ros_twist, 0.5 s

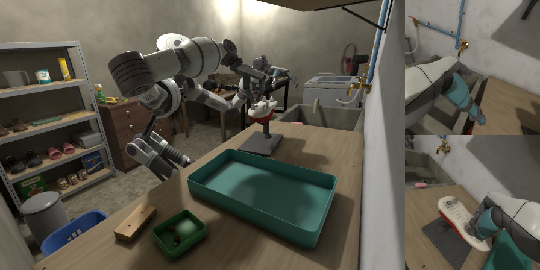R 623 -238 242, 7 1 -100, 100 4 7, 0, tips 22 44 153, 24 69 155, 9 56 79. L 796 209 222, 19 -71 -68, -97 -23 -3, 119, tips 21 13 152, 30 -130 154, 6 -130 154. Camera 648 -1241 467, -27 89 -37, 96 25 -8

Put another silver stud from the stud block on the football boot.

right_twist: {linear: {x: 0.000, y: 0.000, z: -0.006}, angular: {x: 0.00, y: 0.00, z: 0.00}}
right_gripper: {position: 0.000}
right_thumb: {thumb_x: 0.000, thumb_y: 0.000, thumb_z: 0.000}
right_index: {index_x: 0.000, index_y: 0.000, index_z: 0.000}
right_middle: {middle_x: 0.000, middle_y: 0.000, middle_z: 0.000}
left_twist: {linear: {x: 0.000, y: 0.000, z: 0.000}, angular: {x: 0.00, y: 0.00, z: 0.00}}
left_gripper: {position: 0.119}
left_thumb: {thumb_x: 0.000, thumb_y: 0.000, thumb_z: 0.000}
left_index: {index_x: 0.000, index_y: 0.000, index_z: 0.000}
left_middle: {middle_x: 0.000, middle_y: 0.000, middle_z: 0.000}
